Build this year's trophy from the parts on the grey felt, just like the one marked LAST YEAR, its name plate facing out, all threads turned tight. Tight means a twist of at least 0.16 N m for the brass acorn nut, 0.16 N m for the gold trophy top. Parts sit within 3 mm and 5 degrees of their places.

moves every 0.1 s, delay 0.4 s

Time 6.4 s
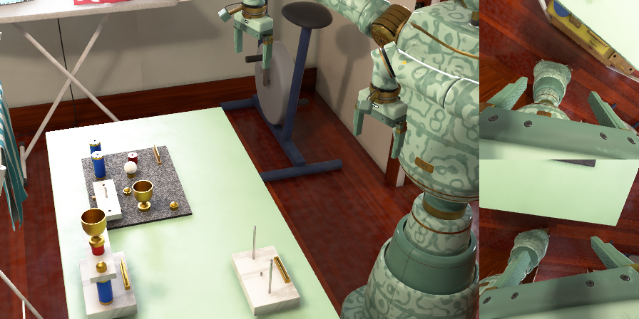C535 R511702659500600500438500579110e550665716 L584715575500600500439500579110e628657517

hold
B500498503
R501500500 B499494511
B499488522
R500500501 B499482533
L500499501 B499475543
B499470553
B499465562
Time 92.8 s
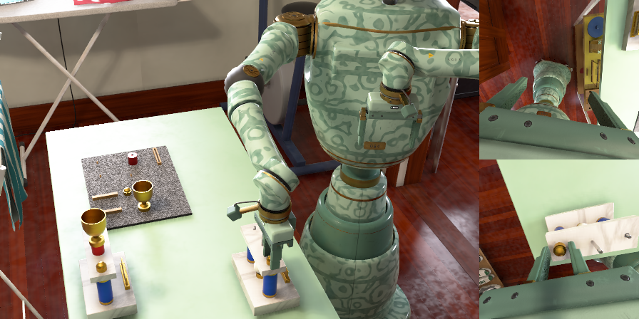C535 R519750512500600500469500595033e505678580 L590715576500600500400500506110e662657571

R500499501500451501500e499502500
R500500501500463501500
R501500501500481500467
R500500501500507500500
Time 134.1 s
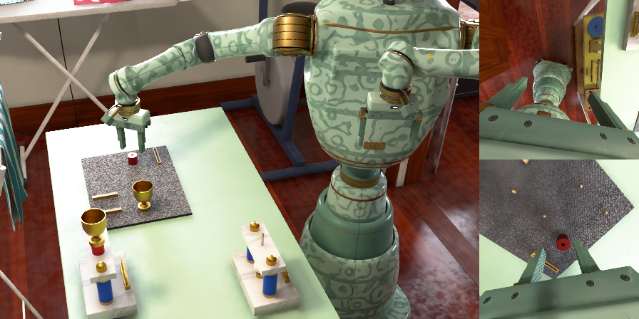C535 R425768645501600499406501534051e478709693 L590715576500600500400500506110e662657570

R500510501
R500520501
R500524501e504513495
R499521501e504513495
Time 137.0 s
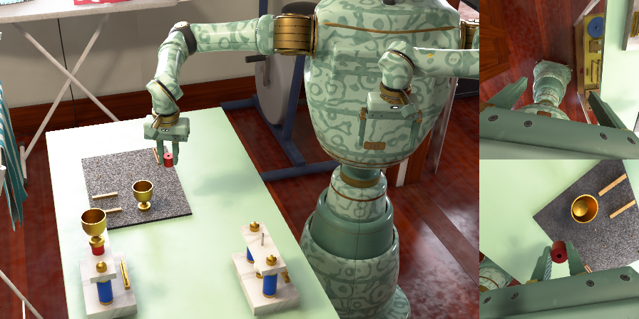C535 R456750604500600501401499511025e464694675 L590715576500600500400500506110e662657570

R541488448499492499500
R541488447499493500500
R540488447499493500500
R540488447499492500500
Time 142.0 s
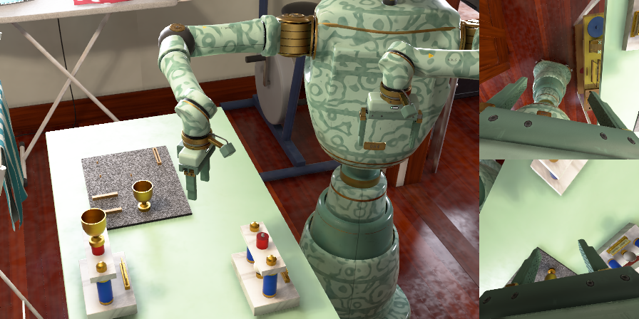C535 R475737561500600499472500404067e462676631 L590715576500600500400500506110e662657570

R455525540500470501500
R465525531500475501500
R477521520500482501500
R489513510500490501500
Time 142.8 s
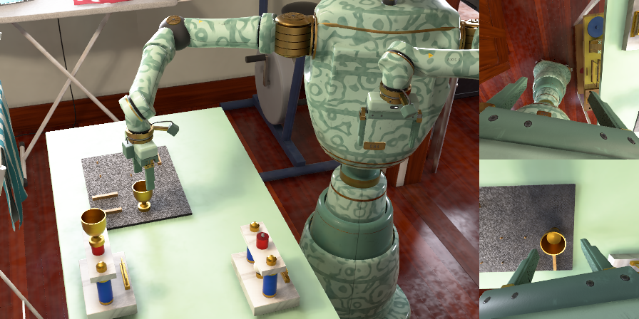C535 R440756592500600500550500413075e459682658 L590715576500600500400500506110e662657570

R500501501
R500511503
R500523504
R500528503
R500525501
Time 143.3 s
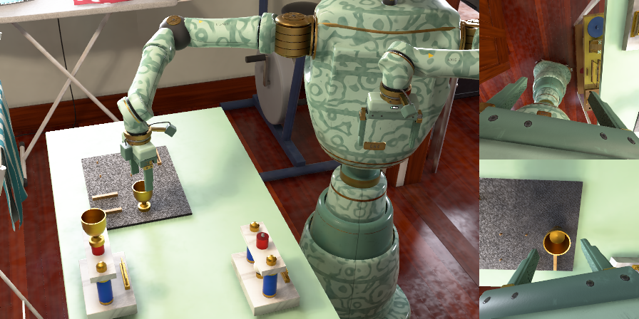C535 R439757593500600500553500415075e459682659 L590715576500600500400500506110e662657570

R500514501
hold
R500500501
hold
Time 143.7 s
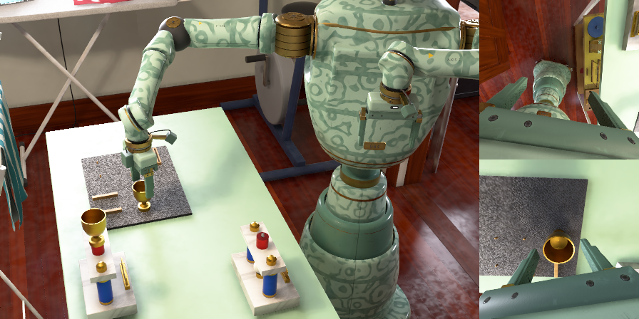C535 R439765594500600500553500415075e459682657 L590715576500600500400500506110e662657570

R500500500500500500460
R501499500500500500460
R501499500500500500460
R500499500500500500490
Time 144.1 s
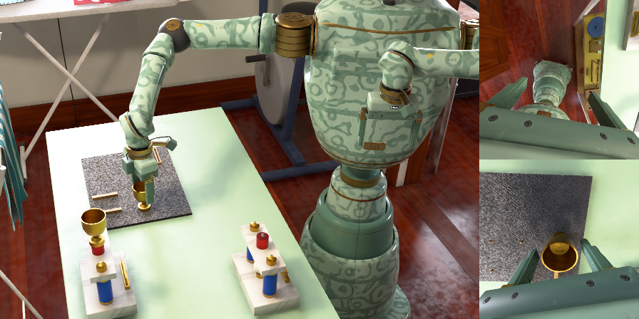C535 R439769594500600500552500415075e459682655 L590715576500600500400500506110e662657570

R500496500500500500490
R501482500500500500490
R504467497500497500500
R519460485500487500500
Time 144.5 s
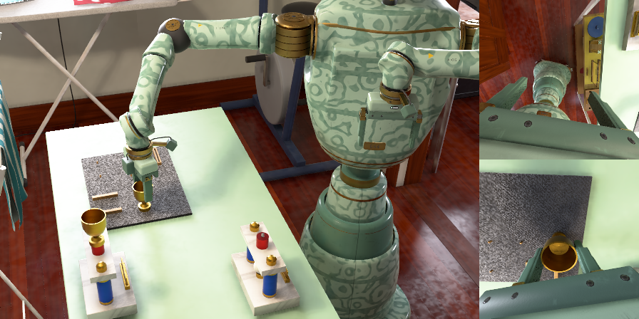C535 R439769594500600500552500415053e459682655 L590715576500600500400500506110e662657570

R535460471500476500500
R544465460501470500500
R548470457501468499500
R550472456500468499500
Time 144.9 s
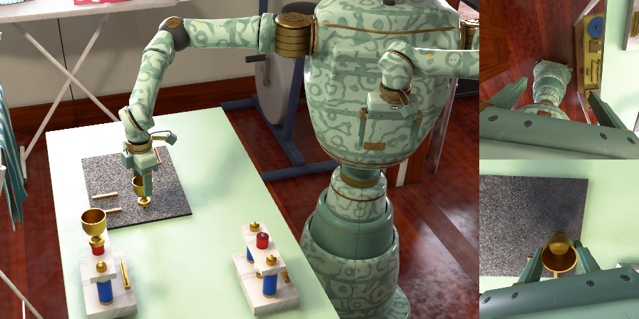C535 R440762593500600500554500416053e459682658 L590715576500600500400500506110e662657570

R550474457500469500500
R550475456500469500500
R551476455500469500500e511489450
R550478456500469500500e515487450
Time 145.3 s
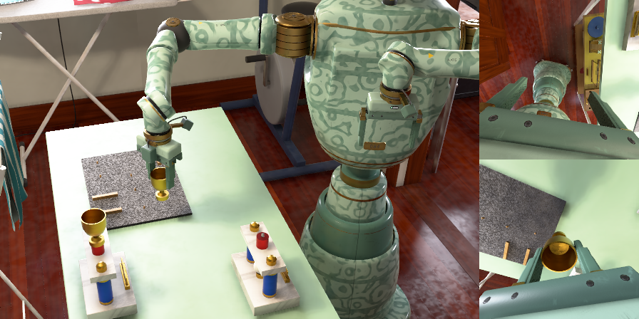C535 R456747579500600500582500442053e459681649 L590715576500600500400500506110e662657570

R550478457500469500500
R550480457500469499500
R551481455499469499500
R551483455499470500500
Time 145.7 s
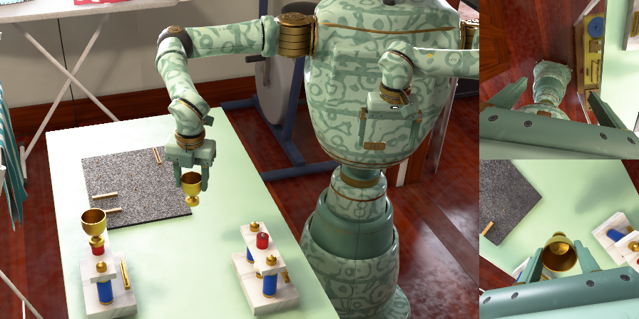C535 R476737561499600500599501484053e462678630 L590715576500600500400500506110e662657570

R550486457499471500500
R541494465499475500500
R529501476499482500500
R515503488499490500500
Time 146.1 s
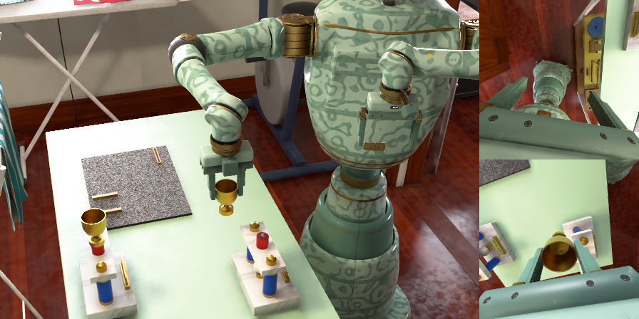C535 R497729542500600501596500529053e472673608 L590715576500600500400500506110e662657570

R504501496
R499500500
hold
hold
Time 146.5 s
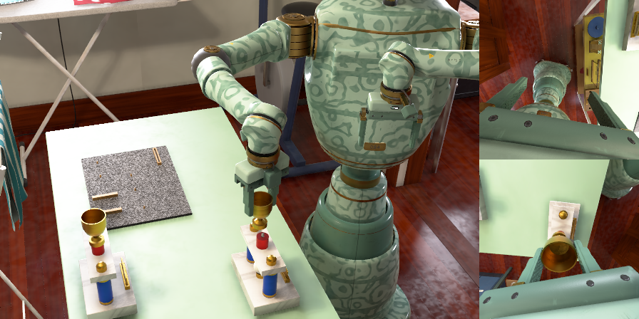C535 R513726528499600501581500559053e486673592 L590715575500600500400500506110e662657570

hold
R499504501e500499500
R499509501e499502501
R499509501e499503501
R500507501
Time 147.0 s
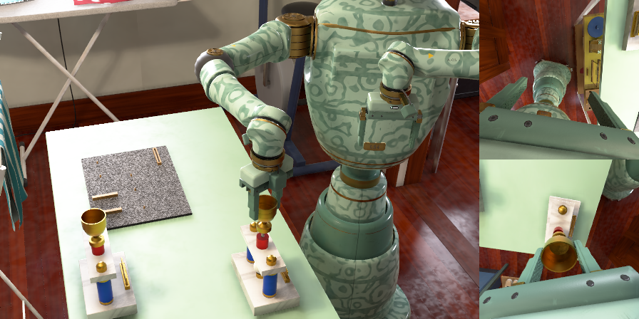C535 R515727526499600500577500563053e487674591 L590715576500600500400500506110e662657570

R500504500
R500505500
R500503500
hold
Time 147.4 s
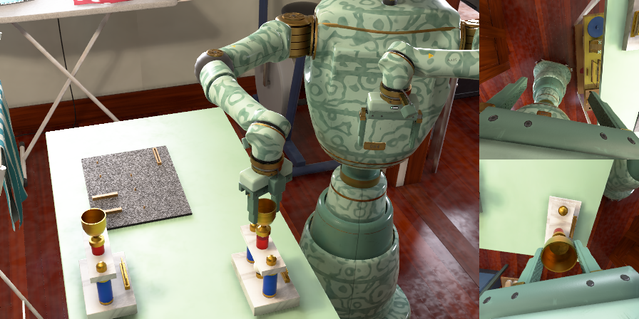C535 R515730526499600500578500563053e487675592 L590715576500600500400500506110e662657570

hold
R500500500500525500500
R499500500500550500500
R499499500500562500500
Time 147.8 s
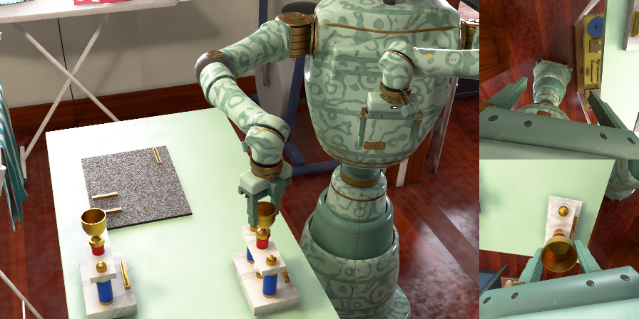C535 R515731526499600500578500563053e487676592 L590715576500600500400500506110e662657570

R499499500500562500500e501486501
R499499500500562500500
R499499500500562500500
R499499500499563500500
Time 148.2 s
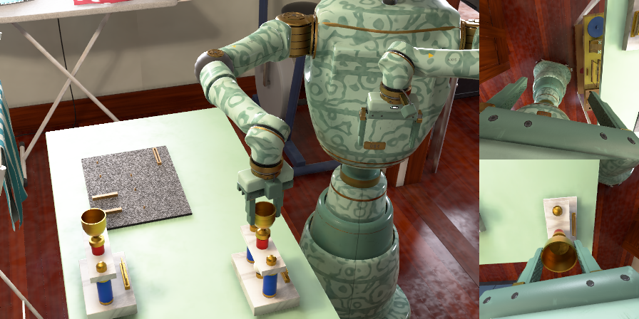C535 R515731526500600500594500533053e487674592 L590715576500600500400500506110e662657570

R498498500499563500500e502485501
R498498500500562500500
R498498501500562500500
R498498501499563500500
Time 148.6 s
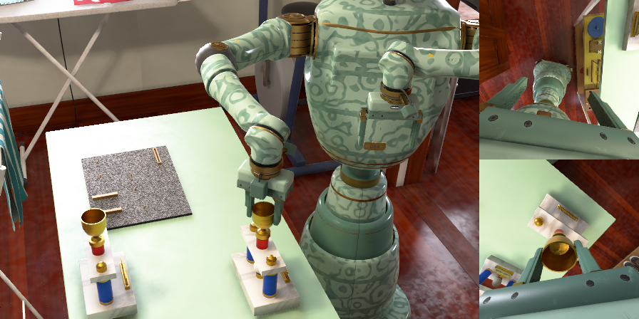C535 R515732526500600500585500447053e488669592 L590715576500600500400500506110e662657570

R499498501500563500500
R499498501500562500500e502493501
R499498501499562500500e501497499
R499498501500562500500e499500501
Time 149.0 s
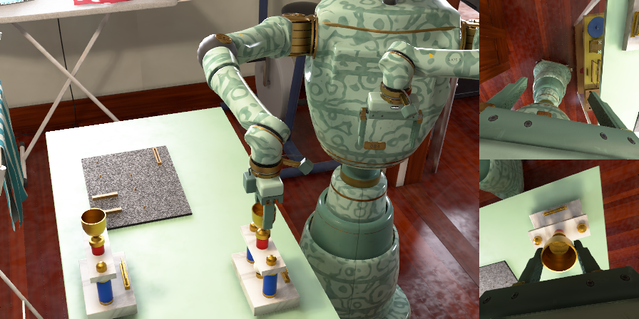C535 R515732526500600500523500403053e489664592 L590715576500600500400500506110e662657570

R499498501500563500500e500501499
R499498501500562500500e501499499
R500498500499562500500e500499500
R500498500499562500500e499501500
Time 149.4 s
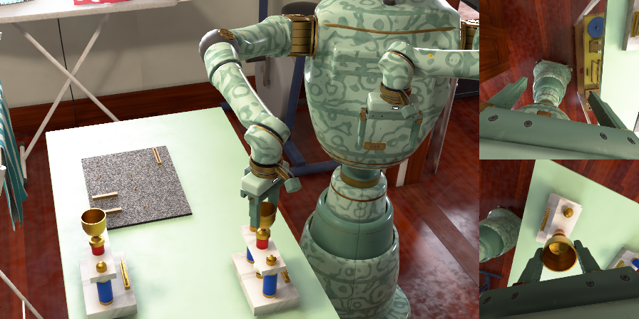C535 R515732526500600500430500429053e490661592 L590715576500600500400500506110e662657570

R500497500500562500500e501500499
R500497500500562500500e501500499
R500497500500563500500
R499497500499563500500e500498500
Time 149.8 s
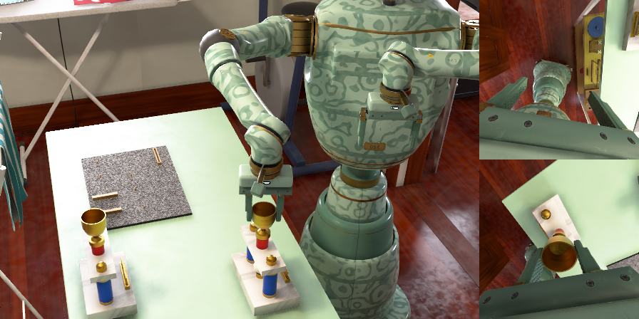C535 R515732526500600500401500511053e490661592 L590715576500600500400500506110e662657570

R499497499499559500500
R499497499499543500500
R499497499499521500511
R500497499500486500500
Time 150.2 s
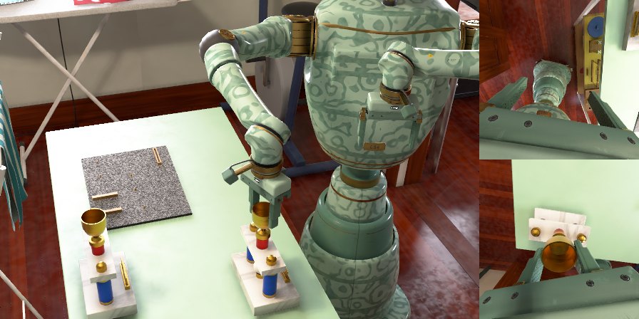C535 R515732526500600500438500578053e490661592 L590715576500600500400500506110e662657570

R500498500500455500500
R501501502500440500500
R501501502500437500500
R500500502500437500500
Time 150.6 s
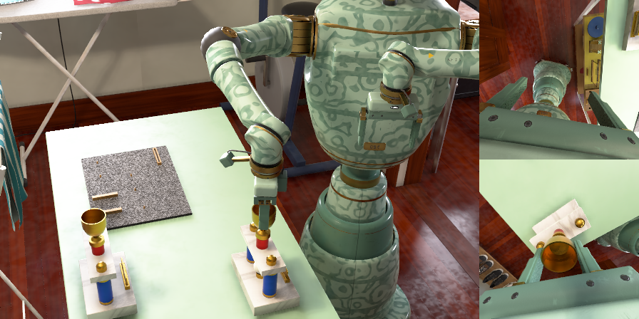C535 R515732526500600500506500600061e491660591 L590715576500600500400500506110e662657570

R500500501500438500500
R500500501500438500500e498510499
R500500501500438500500
R500500501500437500500
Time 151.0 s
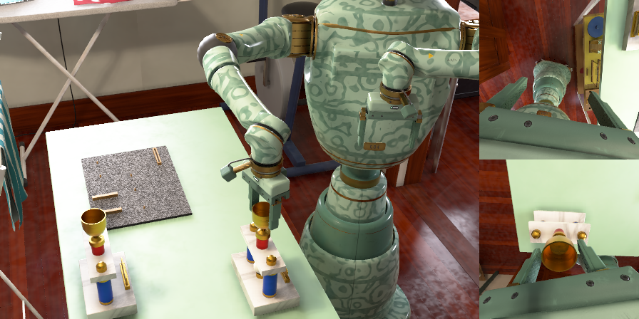C535 R515732526500600500446500584064e489665592 L590715576500600500400500506110e662657570

R500501501500438500500
R500500501500438500500
R500500501500438500500
R500500501500438500500
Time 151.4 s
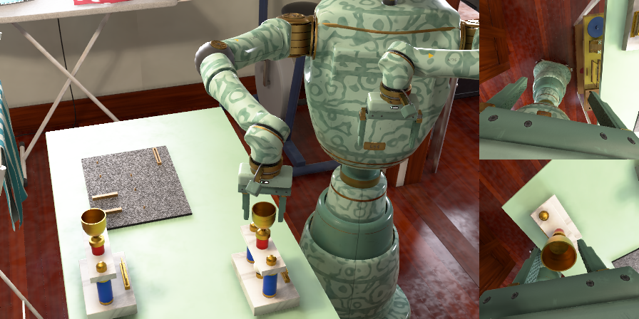C535 R515731526500600500400500499064e487670592 L590715576500600500400500506110e662657570

R500500500500438500500e500508500
R500499500500438500500
R501499500500437500500
R501500500499438500500
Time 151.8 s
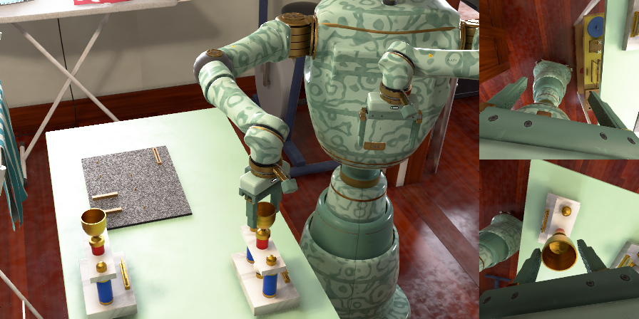C535 R515732526500600500439500421064e486675592 L590715576500600500400500506110e662657570

R500500500499438500500
R500500501500438500500
R501500501500438500500
R501500500500438499500
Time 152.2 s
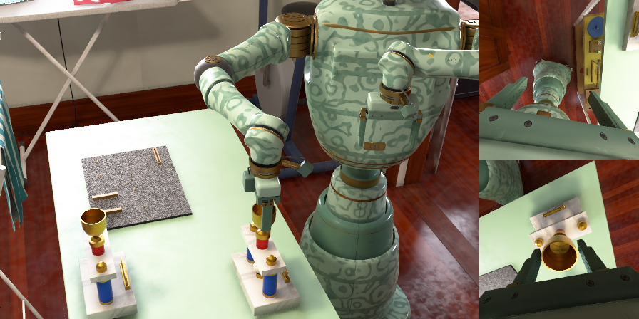C535 R515731526500600501524501403064e487679592 L590715576500600500400500506110e662657570

R501500500500437499500
R501500500500437500500
R501500501499442500500e502507499
R500500501499463500500
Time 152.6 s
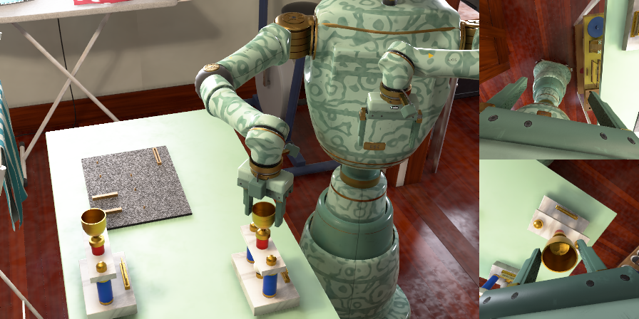C535 R515731526500600500591500458064e487685591 L590715576500600500400500506110e662657570

R500499501500486500500
R500499500
hold
hold
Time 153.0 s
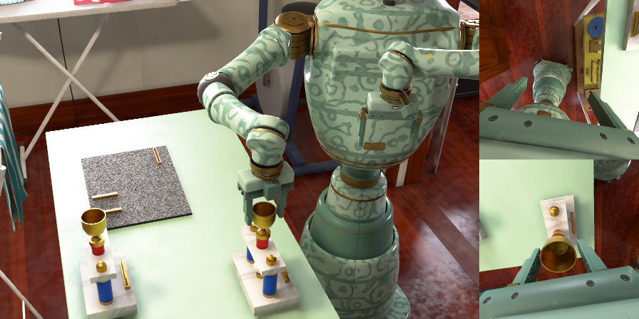C535 R515732526500600500590500544064e489689591 L590715576500600500400500506110e662657570

R500499501500525500483
R499499501500550500500
R500500501500562500500
R500499501500563501500
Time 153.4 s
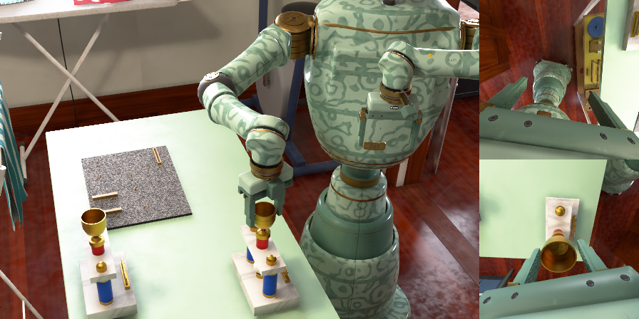C535 R515732526500600500584500555064e489689591 L590715576500600500400500506110e662657570

R500499501500562501492
R500499502500563501500
R500499502500562501500
R500499502501562501500
